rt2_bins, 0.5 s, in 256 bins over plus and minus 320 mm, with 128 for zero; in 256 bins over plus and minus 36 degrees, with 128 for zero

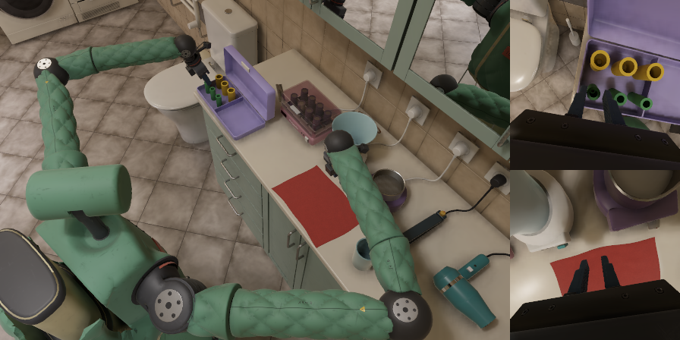R 737 -309 904, 18 -7 -98, -33 -94 0, 24. L 806 416 897, 29 -9 -95, -30 -95 0, 30. Base. Camera 13 -596 1990, 42 40 -81, 65 -76 -3

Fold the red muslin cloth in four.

0 128 128 128 128 128 128 199 112 85 135 127 126 128 200 128 128 128
